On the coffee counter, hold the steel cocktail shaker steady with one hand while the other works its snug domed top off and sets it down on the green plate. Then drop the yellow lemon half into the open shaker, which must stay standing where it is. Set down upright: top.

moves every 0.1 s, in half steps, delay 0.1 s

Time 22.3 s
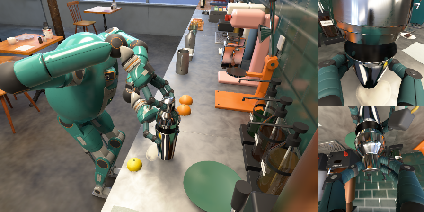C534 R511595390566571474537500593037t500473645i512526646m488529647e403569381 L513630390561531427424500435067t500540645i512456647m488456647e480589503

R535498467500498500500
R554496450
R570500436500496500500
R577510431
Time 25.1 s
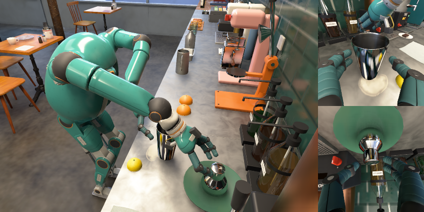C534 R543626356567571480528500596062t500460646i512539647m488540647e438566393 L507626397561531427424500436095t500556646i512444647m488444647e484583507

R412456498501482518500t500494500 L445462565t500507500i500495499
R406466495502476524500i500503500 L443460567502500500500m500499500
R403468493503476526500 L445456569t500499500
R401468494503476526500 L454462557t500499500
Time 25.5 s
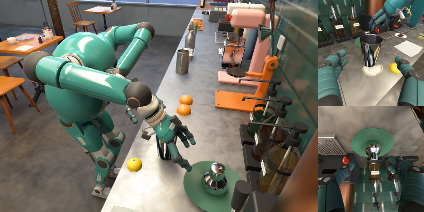C534 R524617356559580490514502599079t500451646i512547647m488548647e421563387 L495618411561531427423500436113t500566645i512436646m488436646e488570514

R399470494503474526500 L467474541
R401472494505474528500 L484488521
R402478498505474528500 L495496505
R406498511503476528500
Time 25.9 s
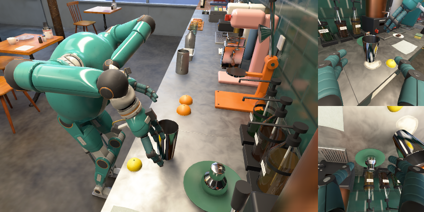C534 R502611355543590502496500600079t500451646i512548647m488548647e410567383 L489613419561531427423500436112t500565645i512436646m488436647e489563518

R416522528503476526500
R437548542502480522500 L500500500
R457570553501484518500
R472580558503488514500
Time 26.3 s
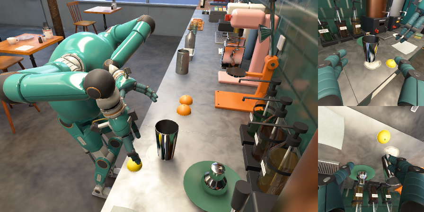C534 R486618362527596509480496598079t500451646i512548647m488548647e401576379 L489613418561531427423500436112t500565645i512436646m488436647e489563518

R478580557502490512500
R482566548501494508500e486514499
R488548535501496506500 Le496492501
R493526518
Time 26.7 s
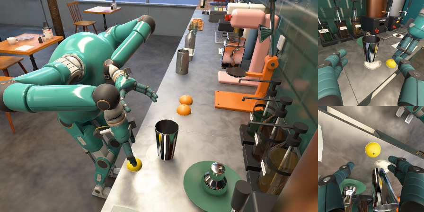C534 R482634373519598511475494597079t500451646i512548647m488548647e397582378 L489613418561531427423500436112t500565645i512436646m488436647e489563518

R499506506502498500500
hold
hold
R500514500t500505500i500496500m500496500
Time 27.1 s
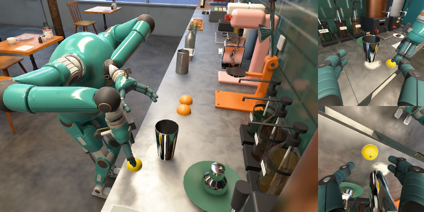C534 R481635374519598512474493596079t500451646i512548647m488548647e396582378 L489613419561531427423500436112t500565645i512436646m488436647e488562518

R502530502t500506500i500495500
R503550504t500505500m500495500
R503560506t500501500i500498500m500498500
R503554506t500510499i500491499m500491499
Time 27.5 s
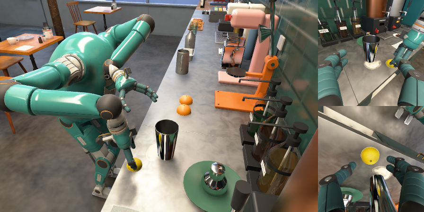C534 R481643375518598512474493596070t500456646i512544647m488544647e397582378 L489613419561531427423500436112t500565645i512436646m488436647e488562518

R503540504t500503500i500497500m500498500
R500526502t500510499i500492500m500493500
R500514500t500496500i500503500m500503500
R500510500t500495500i500503500
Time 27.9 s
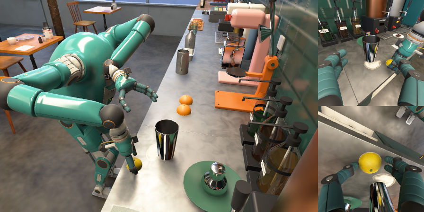C534 R482651375519598512474494596059t500462645i512538646m488539647e398581378 L489613419561531427423500436112t500565645i512436646m488436647e488562518

Rt500493501
Rt500493501
Rt500492501
Rt500502501i500496500m500496500
R500506498t500504501i500495500m500495500
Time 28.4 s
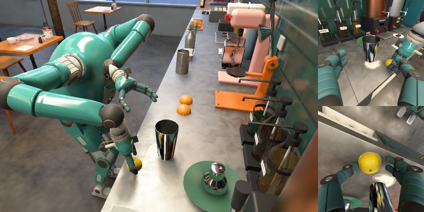C534 R482651376519598511474494596064t500461645i512541646m488542646e398580378 L489613419561531427423500436112t500565645i512436646m488436647e488562518

R500504498
Rt500505500i500495500m500495500
R498504502t500505500i500495500m500495500
Ri500495500m500495500
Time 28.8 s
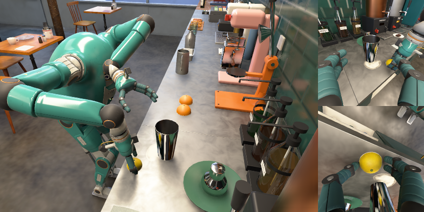C534 R482651375519598511474494596056t500463645i512536646m488536646e398581378 L489613419561531427423500436112t500565645i512436646m488436647e488562518

Rt500505500i500495500m500495500
Rt500505500i500495500m500495500
Ri500495500m500495500
Rt500499500i500501500m500495500 L500500500
Rt500501500i500499500m500500501
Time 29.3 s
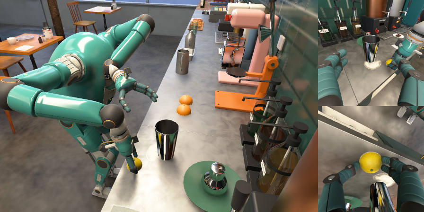C534 R482650375519598511474494596048t500465646i512531647m488530647e398581378 L489613419561531427423500436112t500565645i512436646m488436647e488562518

Rt500506499i500497499m500498499
Rt500511498i500492499m500495499
Rt500514497i500490498m500491498
hold
Rt500513497i500491498m500491498
Rt500513498i500491498
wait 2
R498498500
R498488502
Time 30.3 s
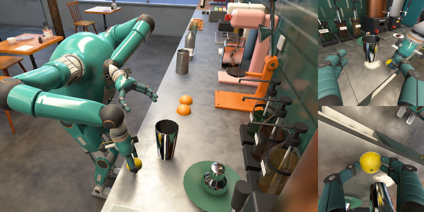C534 R482651375519597511474494596044t500468645i512529646m488528646e398580378 L489613419561531427423500436112t500565645i512436646m488436647e488562518

R502468502500500498500
R509446502499500496500
R513424506503500493500
R518408509502500491500
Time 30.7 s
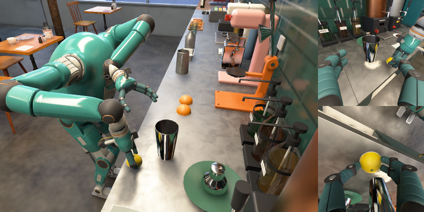C534 R483644376520597511474494596044t500468645i512530646m488528646e397582378 L489613419561531427423500436112t500565645i512436646m488436647e488562518

R520400511502500489500
R523400512502500489500
R525404514504500491500
R531410517502500491500
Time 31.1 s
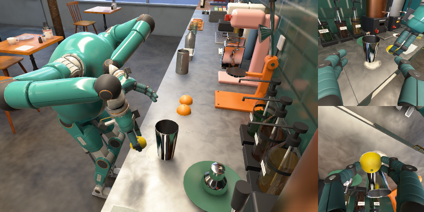C534 R487623378527595513473494596044t500468645i512530646m488528646e398580378 L489613419561531427423500436112t500565645i512436646m488436647e488562518

R547430524502500491500
R563454531503500493500
R574478535501500496500
R574498535501500496500
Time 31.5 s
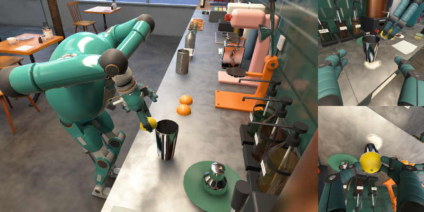C534 R497608383533593515473494596043t500468645i512530646m488528646e405569381 L489613419561531427423500436112t500565645i512436646m488436647e488562518

R560512530
R542522521
R522522510500500498500
R507518503
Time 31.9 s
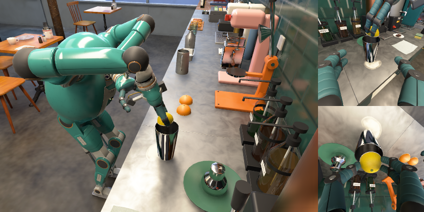C534 R510610389534593516473494596043t500468645i512530646m488528646e416560387 L489613419561531427424500436112t500565645i512436646m488436647e488562518

R500510500
hold
hold
R497504496t500509498i500493499m500494499
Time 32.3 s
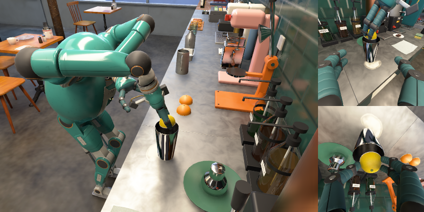C534 R511612390535592516473494596043t500468645i512530646m488528646e416560387 L489613419561531427423500436112t500565645i512436646m488436647e488562518

R497506492t500503500i500498500m500498500
Rt500499500i500501500m500501500
Rt500498500i500502500m500502500
Rt500497500i500503500m500503500
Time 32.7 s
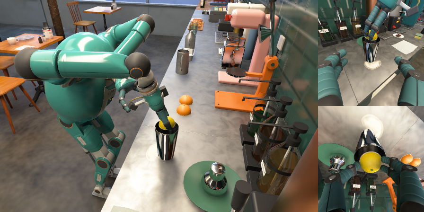C534 R511613389535592516473494596046t500467646i512531647m488529647e416561387 L489613419561531427423500436112t500565645i512436646m488436647e488562518

R500498500t500496500i500504500m500506500
R496488499t500488500i500512500m500514500
R492474499t500486500i500515500m500516500
R486456501m500513500
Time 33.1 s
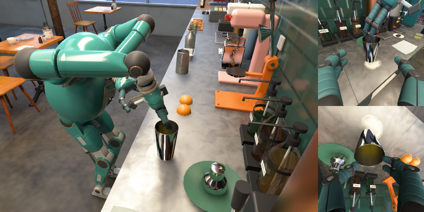C534 R510611389535592516473494596061t500460646i512538647m488537647e416561387 L489613419561531427423500436112t500565645i512436646m488436647e488562518

R474446505
R453446513
R435452520
R425458524m500501500
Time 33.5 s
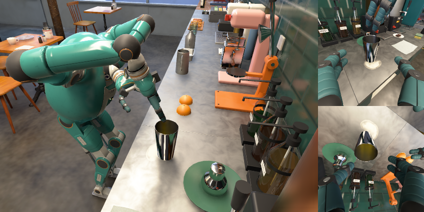C534 R503600391535592515473494596079t500451646i512547647m488547647e411562385 L489613419561531427423500436112t500565645i512436646m488436647e488562518

R423462526
R435472522
R452480515
R475490509
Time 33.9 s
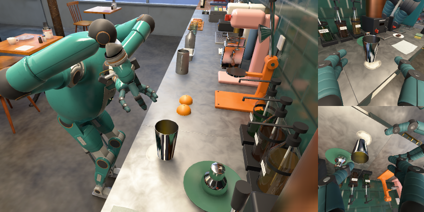C534 R488593395536592515473494596079t500451646i512547647m488548647e402573380 L489613419561531427423500436112t500565645i512436646m488436647e488562518

hold
R500500500
hold
hold
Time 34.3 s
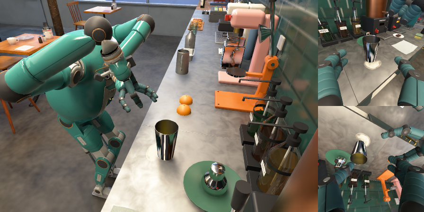C534 R486592396535592516473494596079t500451646i512547647m488548647e401575379 L489613419561531427423500436112t500565645i512436646m488436647e488562518

hold
hold
hold
hold
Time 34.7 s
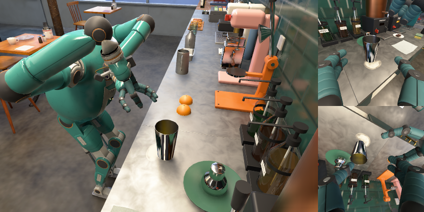C534 R486592396535592516473494596079t500451646i512547647m488548647e401574379 L489613419561531427423500436112t500565645i512436646m488436647e488562518

hold
hold
hold
hold
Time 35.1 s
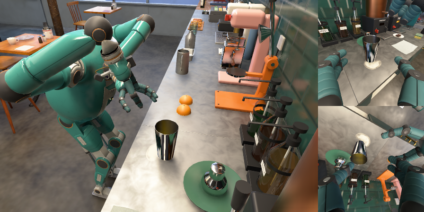C534 R486592396535592516473494596079t500451646i512547647m488548647e401574379 L489613419561531427423500436112t500565645i512436646m488436647e488562518

done
